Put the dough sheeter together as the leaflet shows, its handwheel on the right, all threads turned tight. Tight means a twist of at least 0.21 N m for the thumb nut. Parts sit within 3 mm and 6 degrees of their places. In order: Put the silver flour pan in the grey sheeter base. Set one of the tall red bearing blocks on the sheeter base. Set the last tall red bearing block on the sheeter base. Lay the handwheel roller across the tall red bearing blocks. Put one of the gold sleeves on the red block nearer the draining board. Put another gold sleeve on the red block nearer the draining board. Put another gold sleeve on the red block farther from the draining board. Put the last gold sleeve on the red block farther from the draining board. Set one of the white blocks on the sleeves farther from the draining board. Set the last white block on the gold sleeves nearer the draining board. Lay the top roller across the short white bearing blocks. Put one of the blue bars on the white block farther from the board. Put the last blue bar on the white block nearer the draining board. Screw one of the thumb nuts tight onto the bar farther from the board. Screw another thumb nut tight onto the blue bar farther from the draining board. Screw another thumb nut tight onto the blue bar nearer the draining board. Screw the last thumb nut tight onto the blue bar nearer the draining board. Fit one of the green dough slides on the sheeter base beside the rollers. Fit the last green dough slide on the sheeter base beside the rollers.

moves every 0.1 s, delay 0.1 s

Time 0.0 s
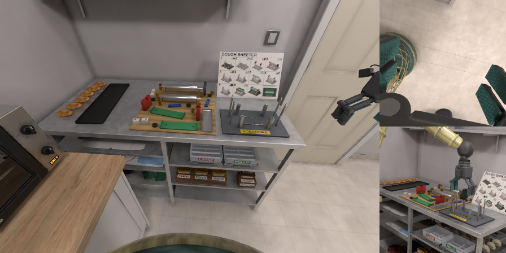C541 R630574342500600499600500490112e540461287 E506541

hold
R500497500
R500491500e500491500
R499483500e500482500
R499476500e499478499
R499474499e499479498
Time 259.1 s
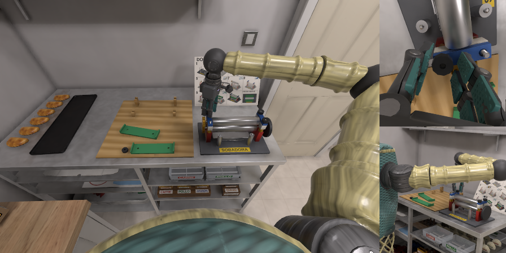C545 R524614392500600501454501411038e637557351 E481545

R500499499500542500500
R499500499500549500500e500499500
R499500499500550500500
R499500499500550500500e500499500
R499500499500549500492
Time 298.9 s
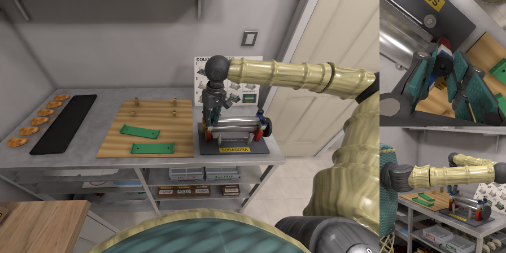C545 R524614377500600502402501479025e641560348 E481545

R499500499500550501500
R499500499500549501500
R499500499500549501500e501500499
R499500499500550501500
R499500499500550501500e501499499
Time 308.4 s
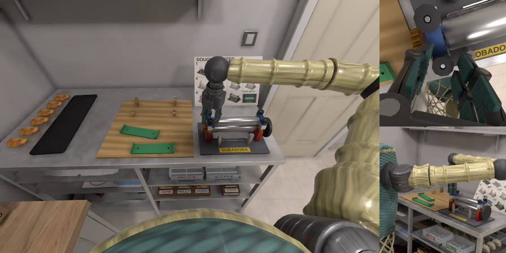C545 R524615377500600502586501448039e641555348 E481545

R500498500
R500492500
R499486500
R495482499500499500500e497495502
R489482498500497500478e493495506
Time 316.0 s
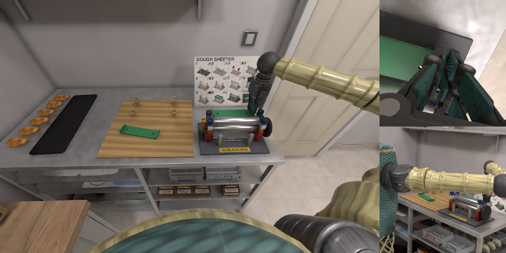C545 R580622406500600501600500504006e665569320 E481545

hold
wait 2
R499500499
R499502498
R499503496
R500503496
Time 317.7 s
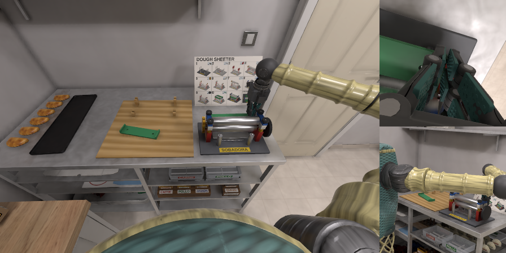C545 R580628404501600502600499504006e665570319 E481545

hold
hold
hold
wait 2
R499491500
R499482500
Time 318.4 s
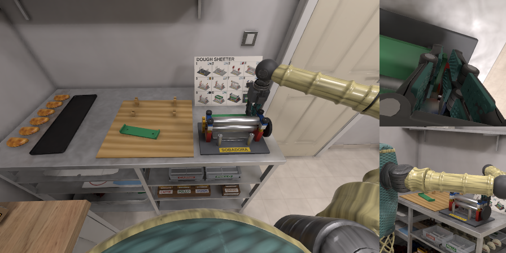C545 R580628404500600501600500504013e665570319 E481545

R499469499
R498461499
R492464499
R483474498500501500500
R468482495499502500500e488493519
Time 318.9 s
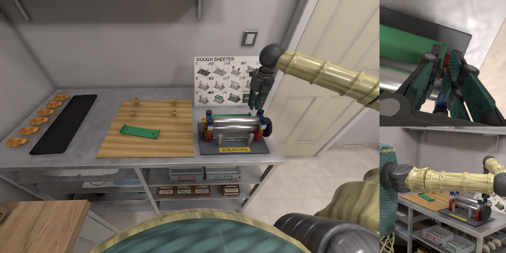C545 R578611404500600502600500504013e664566321 E481545

R453486492499503500503
R444491491500503500500
R440493490500503500500
R439496489500503500500e470486535
R440499490499503500500e468487535
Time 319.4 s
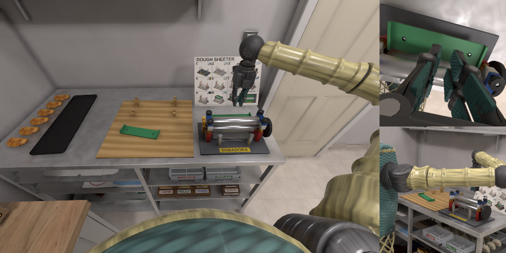C545 R550605399501600501600499498016e651559338 E481545

R440501491499503501500e466487534
R440502491500504501500e462487534
R440504489500504500500e460487533
R439505489500503501500e457489532
R440508490500503501500e455492531
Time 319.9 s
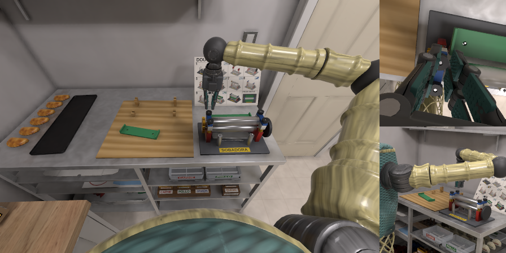C545 R518607394501600501600499492016e629551357 E481545

R441510491500503501500e452494530
R442512491500503501500e453495527
R442515490500503501500e449498526
R443518490500503500500e449500524
R444522492500504501500e448504522
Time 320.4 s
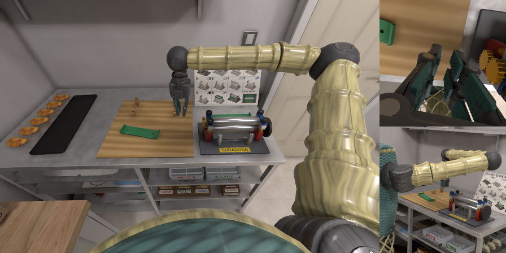C545 R485614388501600500599499486016e601549372 E481545

R447528492500503501500e451508519
R452533493500502501500e455511516
R462540494500502501500e462517513
R472542496501502501500e471520510
R485535498e483518506
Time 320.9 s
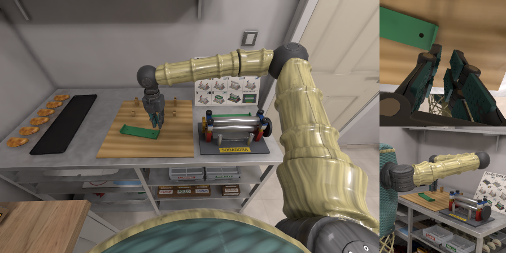C545 R460632384501600499598499481016e577556381 E481545

R494523499e493513503
R499510500
hold
hold
hold
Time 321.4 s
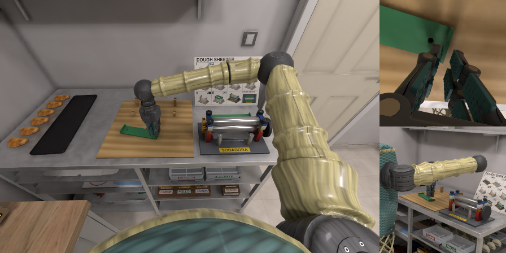C545 R457640383500600500598500480016e575559381 E481545

hold
R501501501
hold
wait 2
R501504500
R501509500
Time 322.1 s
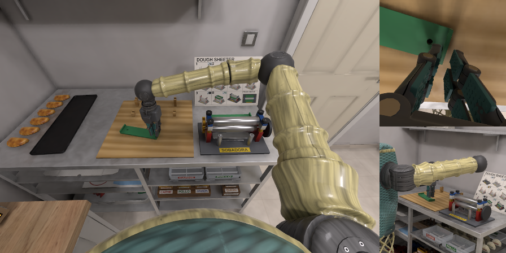C545 R458641384500600500598500480016e576560382 E481545

R500515500
R500517500
R500514500501500499500e499507501
R500509500
R500504499500500500500
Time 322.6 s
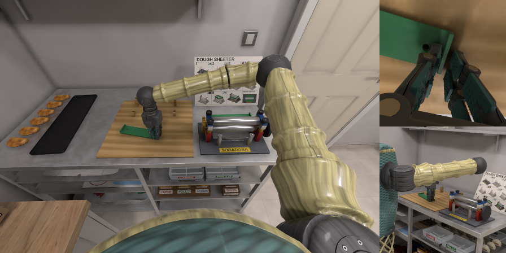C545 R458648384501600501598499480016e574562382 E481545

hold
hold
R500501500500500500484
hold
hold
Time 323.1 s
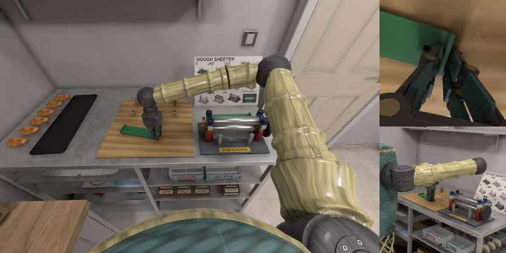C545 R458648384500600501598500480006e575563382 E481545

hold
R499499500
R499494499
R500486499
R503474499e506490498
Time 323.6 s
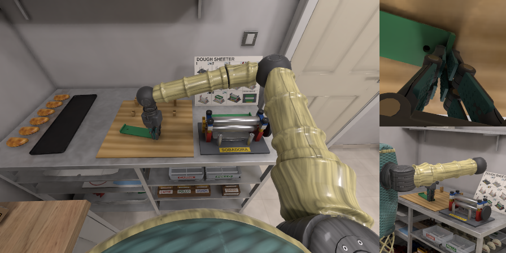C545 R458646384501600501598500480006e575561382 E481545

R508464499e512486496
R518457498500499501500e524479492
R528456496500498500500e532479489
R537458494500498500500e539482486
R543464494500498500500e543487484
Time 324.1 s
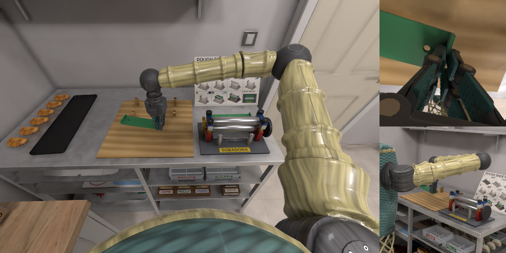C545 R470624382500600501598500482006e589551377 E481545

R547470493499497500500e548490481
R549474493499497500500e549493478
R551477493500497500500e550496475
R552480492500497499500e550501474
R553483492499497499500
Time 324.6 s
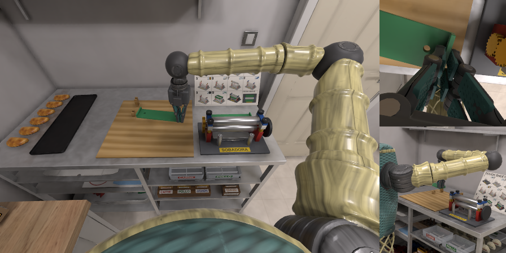C545 R497610378500600501599500488006e617549364 E481545

R554486492499497500500
R555488492500497500500e549509465
R555489492500497500500e548513463
R555491492500497499500e546514461
R555493492500497499500e544517459
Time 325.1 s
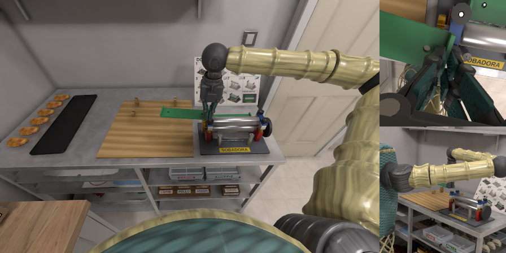C545 R527604374500600501600500494006e644554345 E481545

R555494492499497500500
R556495492499498500500
R556498491500497499500
R555500491500497499500
R555502492500497500500
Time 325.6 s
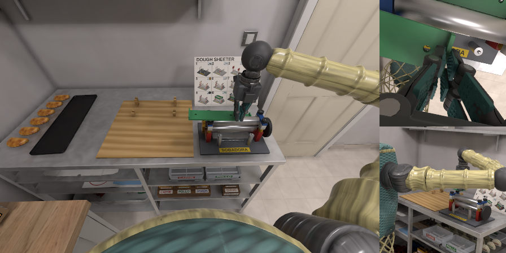C545 R558602370500600501600500499006e665565319 E481545

R554505492500497500500
R548508493500498499500
R538512494500498499500
R524516496
R512520498
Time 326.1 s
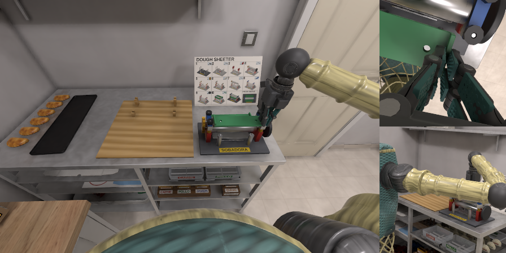C545 R580608367500600501600500504006e675577297 E481545

R504527499
R501532500
R500525500
R500515499
R499506499
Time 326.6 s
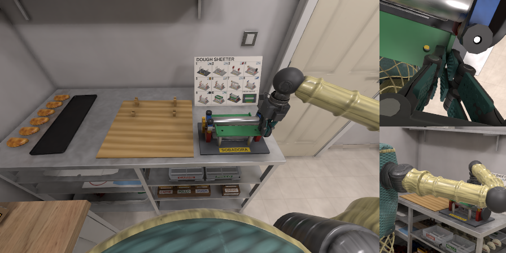C545 R582621367501600501600499504006e676579294 E481545

hold
hold
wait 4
R498499500
hold
R499499499
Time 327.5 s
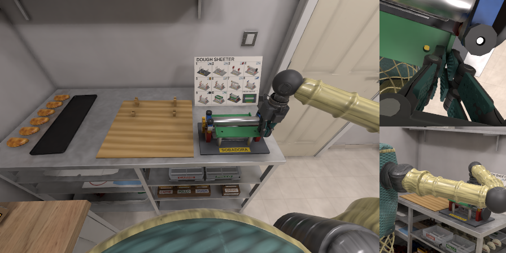C545 R581622367501600501600499504006e676579294 E481545

hold
hold
R499501501
R499504502
R499505503
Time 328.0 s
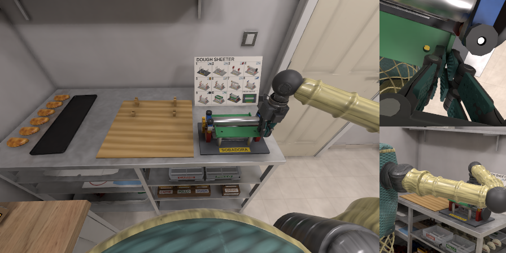C545 R581622367501600501600499504006e676579294 E481545

R500504503
R499504502
R499504501
R499503501
R499503500
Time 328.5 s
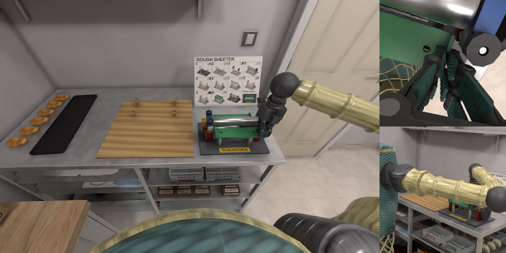C545 R581625368501600501600499504006e676579295 E481545

R499504499
R500504499
R500504500
R499504500
R499504500500500500510
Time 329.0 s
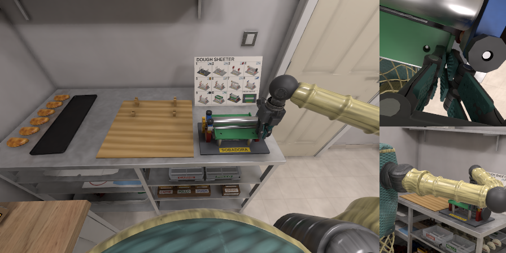C545 R581628368500600501600499504006e676579294 E481545

R499502500500500500507
hold
hold
hold
hold
R500492500
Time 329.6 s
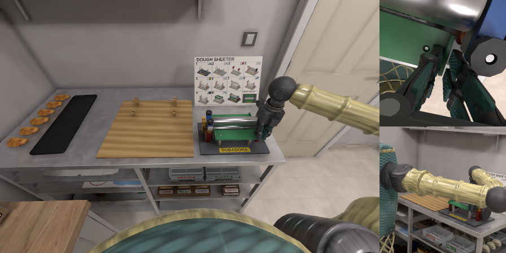C545 R581628368500600501600500504013e676579295 E481545

R500481500
R499465500
R499453499
R499450499
R499454500
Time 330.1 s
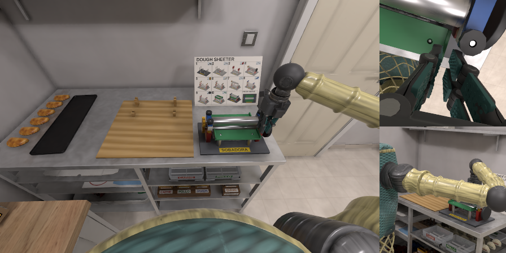C545 R582612368500600501600500504013e675577297 E481545

R498465505
R496476511499500500540
R493478525499500500540
R490477539500500500540
R488480545500500500540
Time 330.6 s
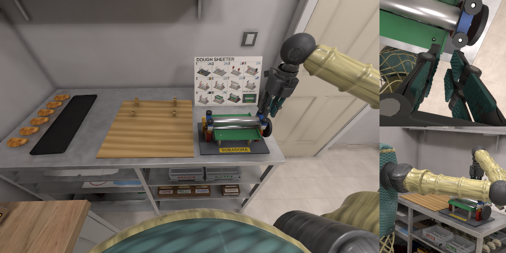C545 R579595377500600500600500503039e670570309 E481545

R489484543500500500538e482484534
R492491531e487490523
R495500519
R497501508
hold
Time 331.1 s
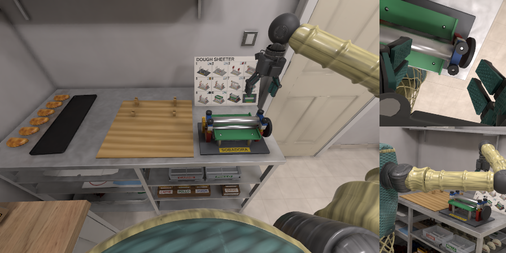C545 R575590394500600500600500504090e664564319 E481545

hold
hold
R500500500
hold
hold
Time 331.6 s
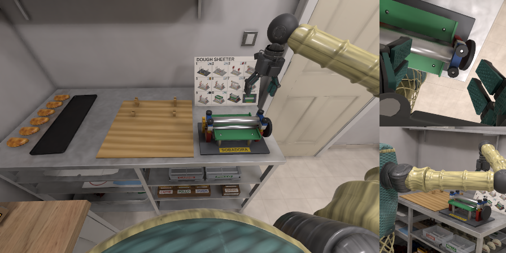C545 R575590394500600500600500504090e665564319 E481545

hold
hold
hold
hold
hold
